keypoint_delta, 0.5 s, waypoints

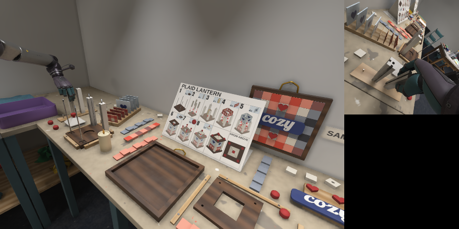R -608 344 937, 0 100 0, 81 0 -59, 19, tips 15 30 125, 24 65 125, 7 64 126, -10 40 64, -21 39 58. Base. Camera 466, 2 41 91, 100 -4 0

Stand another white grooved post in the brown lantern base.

R501474500512500490487500509t502520494i499491497m499489496r500500494l501500496 B500500500
